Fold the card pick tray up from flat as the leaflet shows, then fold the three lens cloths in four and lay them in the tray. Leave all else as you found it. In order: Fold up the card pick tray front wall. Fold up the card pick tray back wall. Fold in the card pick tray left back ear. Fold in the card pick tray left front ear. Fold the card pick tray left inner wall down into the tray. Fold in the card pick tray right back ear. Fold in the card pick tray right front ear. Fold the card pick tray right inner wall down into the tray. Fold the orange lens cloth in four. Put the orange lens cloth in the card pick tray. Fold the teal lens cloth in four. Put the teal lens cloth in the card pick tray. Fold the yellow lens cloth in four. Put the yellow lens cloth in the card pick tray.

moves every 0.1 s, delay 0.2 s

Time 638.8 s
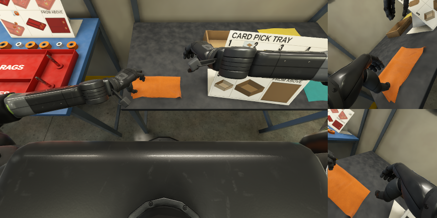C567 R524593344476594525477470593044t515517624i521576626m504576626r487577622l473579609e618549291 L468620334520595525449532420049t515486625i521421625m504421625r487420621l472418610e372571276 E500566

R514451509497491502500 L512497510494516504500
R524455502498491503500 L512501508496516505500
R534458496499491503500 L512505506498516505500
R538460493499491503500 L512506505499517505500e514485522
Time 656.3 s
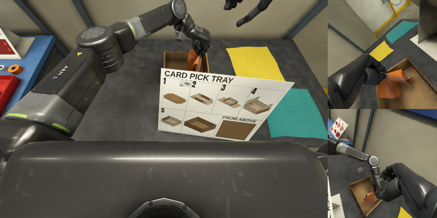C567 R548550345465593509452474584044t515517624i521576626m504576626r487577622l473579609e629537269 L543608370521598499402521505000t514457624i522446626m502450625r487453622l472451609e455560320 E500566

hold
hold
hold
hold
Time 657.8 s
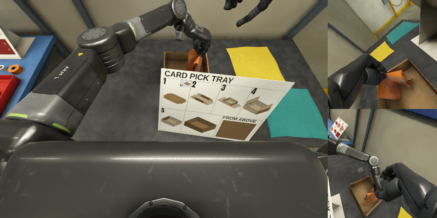C567 R548550345465593509452474584044t515517624i521576626m504576626r487577622l473579609e630537269 L544608370523597499403523504000t514457624i522446626m502450625r487453622l472451609e456560320 E500566

L487509500500499493500
L478510500500499494500
L474512500500500495500e473512500
L474514500500500496500e477512499
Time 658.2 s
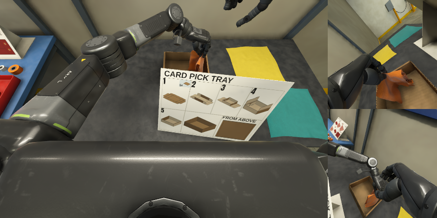C567 R548550345465593509452474584044t515517624i521576626m504576626r487577622l473579609e629537269 L544610371532595498405532504000t514457624i522446626m502450625r487453622l472451609e455565319 E500566

L475519499500500497500
L475523499500500498500
L475528499
L476529500
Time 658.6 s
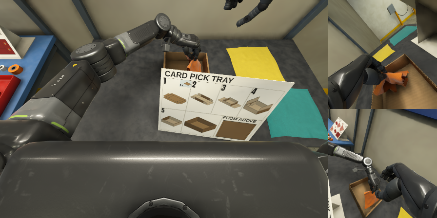C567 R548550345465593509452474584044t515517624i521576626m504576626r487577622l473579609e630537269 L535617371537593498407537503000t514457624i522446626m502450625r487453622l472451609e445570318 E500566

L477531500
L480531500
L483529500
L486525499
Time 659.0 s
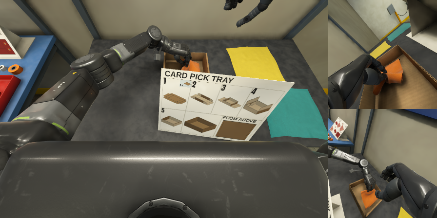C567 R548550345465593509452474584044t515517624i521576626m504576626r487577622l473579609e630537269 L526628371538593498407538504000t514457624i522446626m502450625r487453622l472451609e441577316 E500566

L491515499
hold
hold
R499499499
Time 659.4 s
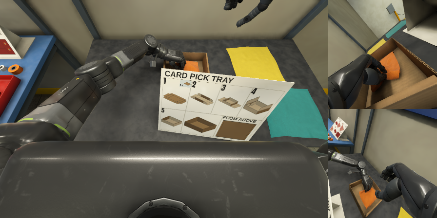C567 R548550345465593509452474584044t515517624i521576626m504576626r487577622l473579609e630537269 L522637371538593498407538504000t514457624i522446626m502450625r487453622l472451609e441582314 E500566

hold
L501499499t506463479i497523489m503511495r500499500l500499501
L504498499t503480490i498512494m502503497r500494500l499494501
L505496499t501498498i499502498m502498499r500492500l500494500
L505496499t501511500i499493499m501489500r500488500l500486500
L500493500500501500500t501506501i499499500m502495501r500495500l501495500e501493503
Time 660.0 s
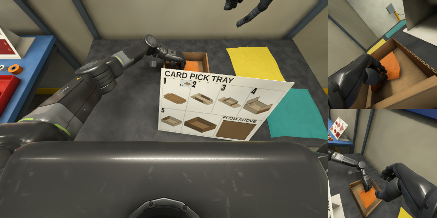C567 R548551345465593509452474584044t515517624i521576626m504576626r487577622l473579609e630537269 L522637371537593498407537504000t514457624i522446626m502450625r487451622l472449610e442582314 E500566

L494489500500501501500t501511501i499494500m501490500r500493500l501493500
L489479500501500503500t500505501m501496500l501496500
L490469499501500505500t500509500i500491500m500491500r500491500l500492500
L492457499500500507500t500502500i500497500m500498500r500497500l500496500
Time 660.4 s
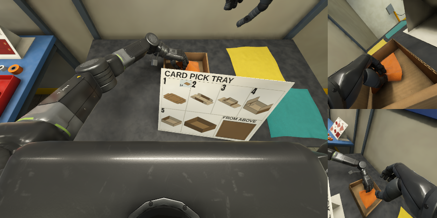C567 R548550345465593509452474584044t515517624i521576626m504576626r487577622l473579609e629537269 L523635372537593498407537504009t515465624i521442626m504441626r487441622l472440610e442580315 E500566

L493448499500500509500t500506500i500493500m500494500r500493500l500493500
L494442499500500509500t500503500i500497500m500497500r500497500l500496500e488457511
L494440499500500508500t500508500i500492500m500492500r500492500l500492500e490455509
L495451499500500505500t500507500i500493500m500493500r500493500l500493500
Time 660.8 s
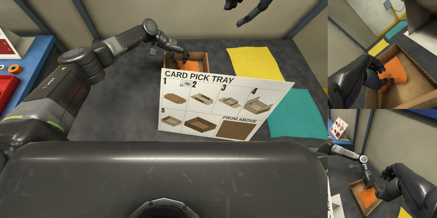C567 R548550345465593509452474584044t515517624i521576626m504576626r487577622l473579609e630537269 L520621372529596499404529504022t515472624i521435625m504435625r487434622l472432610e434571318 E500566

L496473499
hold
hold
hold
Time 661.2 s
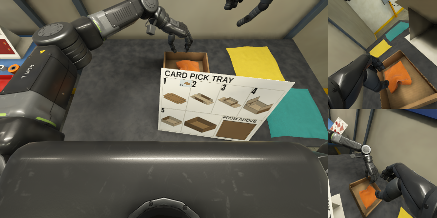C567 R548550345465593509452474584044t515517624i521576626m504576626r487577622l473579609e630537269 L518603372521598499402521504038t515480624i521426625m504426625r487425622l472424610e431558320 E500566

hold
L499498499
L502507498501500503500t500494500i500505500m500505500r500505500l500504500
L506522498501500509500
L511537497501500514500t500494500i500505500m500505500r500505500
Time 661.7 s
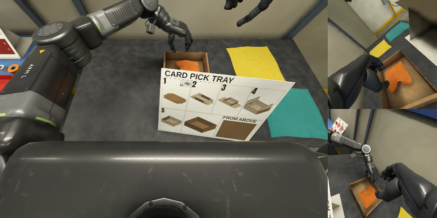C567 R548550345465593509452474584044t515517624i521576626m504576626r487577622l473579609e630537269 L518603372521598499402521504040t515480624i521425625m504425625r487425622l472423610e431558320 E500566

L513542497501500516500t500499500i500501500m499500500r500505500l500505500
L513542497501500516500t501489497i500506499m500503499e539504499
L512541497501500515500t500498500i500502500m500502500r500502500l500501500
L508538498501500512500t501491498i500505499m500503499l500501500
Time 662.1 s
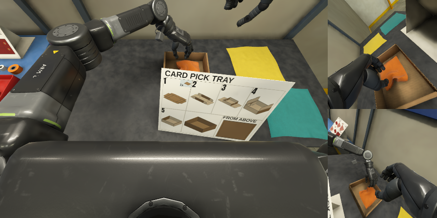C567 R548550345465593509452474584044t515517624i521576626m504576626r487577622l473579609e630537269 L521615371506600499400506504029t515474625i521431625m504431625r487431622l472428610e440559321 E500566

L501533498501500507500t502482494i500510497m500506498
L494524499t500503500i501500500m500501500
L489516500t499509502i500497501
L486510500i500494502
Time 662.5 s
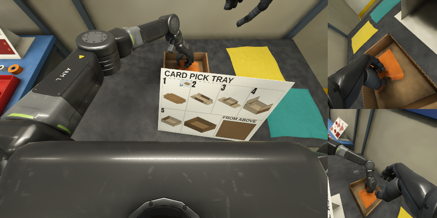C567 R548550345465593509452474584044t515517624i521576626m504576626r487577622l473579609e629537269 L523630371490599500401490505013t516464622i521437624m504434624r487433622l472430610e453563319 E500566

L485508500
L486507499
L488506499
L490504499
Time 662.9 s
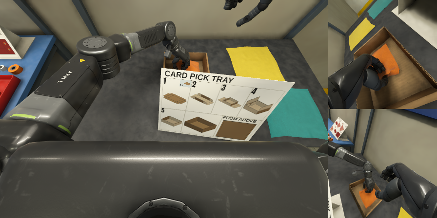C567 R548550345465593509452474584044t515517624i521576626m504576626r487577622l473579609e630537269 L519636371489599501401489504023t515472624i521434625m504434625r487433622l472431610e450566319 E500566

L493502499
hold
hold
L498497499
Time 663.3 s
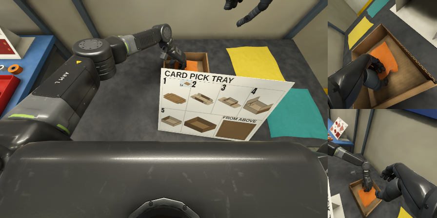C567 R548550345465593509452474584044t515517624i521576626m504576626r487577622l473579609e630537269 L516638371490599501401490504024t515472624i521434625m504434625r487433622l472431610e447568319 E500566

L498492499
L498480500m500500501
L500465499
L501455499500500498500t500506500i500494500m500494500r500494500l500494500
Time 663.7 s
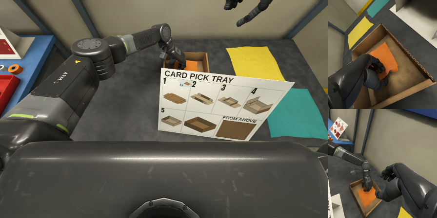C567 R548550345465593509452474584044t515517624i521576626m504576626r487577622l473579609e629537269 L515637371489599501401489504024t515472624i521434625m504434625r487433622l472431610e446567319 E500566

L501454499500500495500
L500457499500500492500
L499458499499500491500
L499458499499500491500
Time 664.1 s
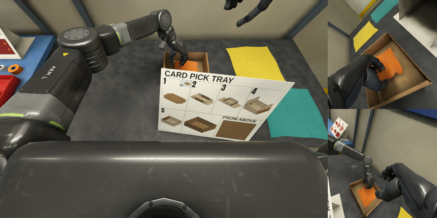C567 R548550345465593509452474584044t515517624i521576626m504576626r487577622l473579609e630537269 L516623371492600501400492504032t515476624i521429625m504429625r487429622l472426610e442560321 E500566

L500459499499500492500
L500467499500500493500e491487501
L500480499e495491500
hold
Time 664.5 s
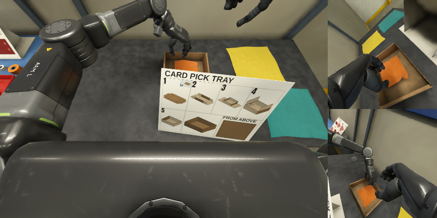C567 R548550345465593509452474584044t515517624i521576626m504576626r487577622l473579609e630537269 L516607371503600500400503504035t515478624i521428625m504428625r487427622l472425610e436556321 E500566

L499499499
hold
hold
hold
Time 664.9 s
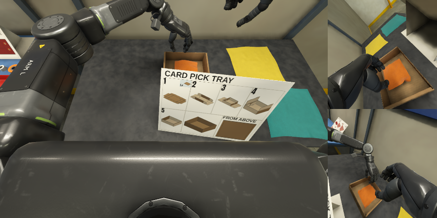C567 R548550345465593509452474584044t515517624i521576626m504576626r487577622l473579609e630537269 L517602371507600500400507504035t515478624i521428625m504427625r487427622l472425610e434554321 E500566

R495500500499502499500t500497500i500503500m500503500r500503500l500503500 L492490497499493500500t500506500i500494500m500494500r500494500l500494500
R491502502499505498500 L485481495499486500500t500508500i500493500m500493500r500493500l500493500
R488503503498506497500 L479474495499481499500
R488503503498506497500 L478475494499481499500
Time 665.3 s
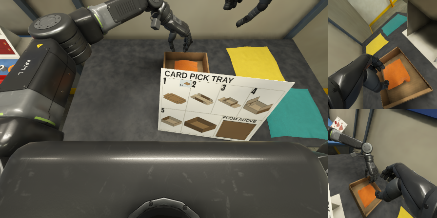C567 R547551345466594508453475585046t515516624i521578626m504578626r487578622l473580610e629537269 L515601371507600500400507499041t515481624i521425625m504424625r487424622l472422610e433554321 E500566

R489503503498506497500 L479474494499481499500
R490503503499507497500 L481475493499481500500
R490502503499507497500 L481475493499480499500e475473491
R490502503498507497500 L480475494498480499500
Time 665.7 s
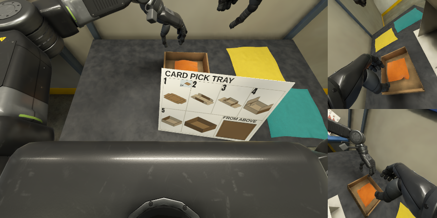C567 R544552347470595509459479589049t515515624i521579626m503579626r487579622l473581609e628534273 L508591369507600501404507474050t515486624i521421625m504421625r487420622l472418610e420546319 E500566

R489503503498506497500 L479475494498481499500
R489503503498506497500 L479475494499481500500
R489503503499506497500 L477477493499480500500
R490503503499507497500 L475480492499480499500
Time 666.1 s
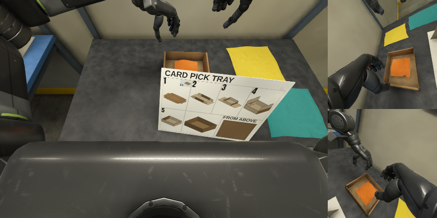C567 R540554349475596509466483593049t515515624i521579626m504579626r487579622l473581609e625532278 L500582367508600501414508450050t515486624i521421625m504421625r487420622l472418610e410536314 E500566

R489503503498507497500 L474482491498480499500e479478483
R489503503498506497500 L473483491498480499500
R489503504498506497500 L474482491499480499500
R490504504498506497500 L473484490499479500500
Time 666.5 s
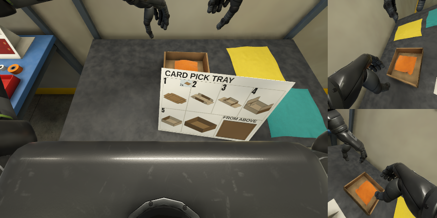C567 R537556350479597508474486596049t515515624i521579626m504579626r487579622l473581609e621529283 L491575364509600502430507429050t515486624i521421625m504421625r487420622l472418610e402528309 E500566

R490503504498507497500 L474483490499479500500
R490503503499507497500 L474483491498480499500
R490503503499506497500 L474482491499480499500
R490503503498506497500 L473483491499480499500
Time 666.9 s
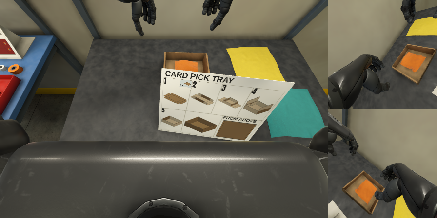C567 R533557352483598507482490598049t515515624i521579626m504579626r487579622l473581609e617527289 L481569361509600503453507412050t515486624i521421625m504421625r487420622l472418610e395522302 E500566

R490503503498506497500 L474483491499480500500e491486485
R490503503498507497500e484489512 L476484491498481500500
R490503504499506497500 L484488494499487500500
R491503503499506497500
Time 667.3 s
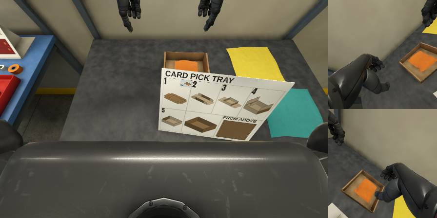C567 R530559354488599506490493599049t515515624i521579626m504579626r487579622l473581609e612524294 L471562358510599504478506403050t515486624i521421625m504421625r487420622l472418610e391518296 E500566

R494502502499504498500
hold
hold
hold
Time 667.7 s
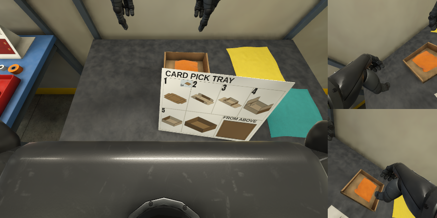C567 R527560355491599505496495600049t515515624i521579626m504579626r487579622l473581609e606521298 L468560357510599504486505401050t515486624i521421625m504421625r487420622l472418610e390515294 E500566

hold
L500499498
hold
R501499499
hold
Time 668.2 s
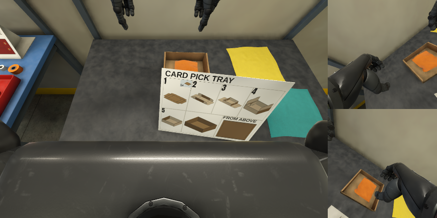C567 R527560355491599505496494600049t515515624i521579626m504579626r487579622l473581609e606521298 L468560357509599504486505401050t515486624i521421625m504421625r487420622l472418610e390515294 E500566

hold
R500499498
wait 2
B499497500
B498492500
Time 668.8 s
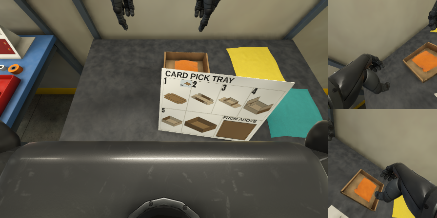C567 R527560355491599505496494600049t515515624i521579626m503579626r487579622l473581609e606521298 L468561357509599504486505401050t515486624i521421625m504421625r487420622l472418610e390515294 E500566

B496485500
B494479500
B492473500
B490467500
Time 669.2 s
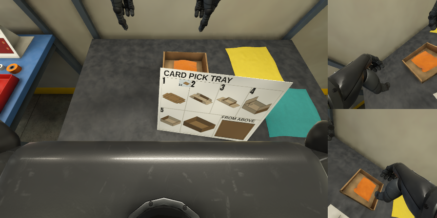C567 R528560355492600505496495600049t515515624i521579626m504579626r487579622l473581609e607521297 L469561357510599504486505401050t515486624i521421625m504421625r487420622l472418610e391515294 E500566

B489461500
B487456500
B486452500
B485448501
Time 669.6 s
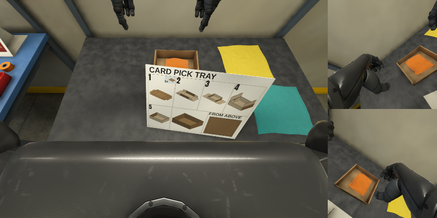C567 R528560355492600505496494600049t515515624i521579626m503579626r487579622l473581609e607521297 L469560357510599504486505401050t515486624i521421625m504421625r487420622l472418610e390515294 E500566

B484444501
B482439500
B481436500
B481434500
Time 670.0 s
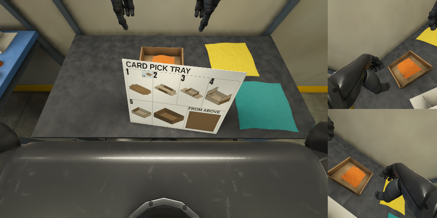C567 R527560355492600505496495600049t515515624i521579626m504579626r487579622l473581609e607521298 L469561357510599504486505401050t515486624i521421625m504421625r487420622l472418610e390515294 E500566

B481432500
B480431500
B480430501
B480430501
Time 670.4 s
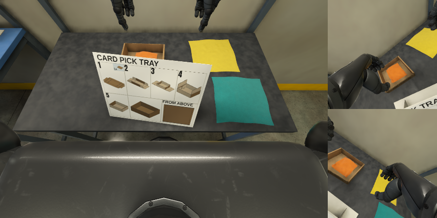C567 R527560355491599505496494600049t515515624i521579626m503579626r487579622l473581609e606521298 L469560357510599504486505401050t515486624i521421625m504421625r487420622l472418610e390515294 E500566

B479429500
B479430500
B480432500
B481435500
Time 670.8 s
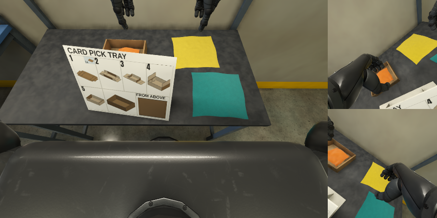C567 R527560355491600505496495600049t515515624i521579626m504579626r487579622l473581609e606521298 L468561357510599504486505401050t515486624i521421625m504421625r487420622l472418610e390515294 E500566

B482438500
B483440501
B484443501
B485448500
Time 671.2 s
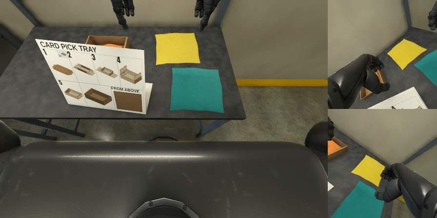C567 R527560355491599505496494600049t515515624i521579626m503579626r487579622l473581609e606521298 L468560357509599504486505401050t515486624i521421625m504421625r487420622l472418610e389515294 E500566

B486452500
R498499499 B488457500
B489461500
B490467500
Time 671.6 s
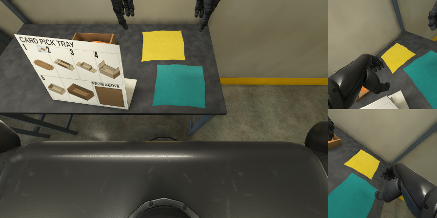C567 R527560355491599505496494600049t515515624i521579626m503579626r487579622l473581609e605521298 L468560357509599504486505401050t515486624i521421625m504421625r487420622l472418610e389515294 E500566

B492473500
B494479500
B496486500
B498492500
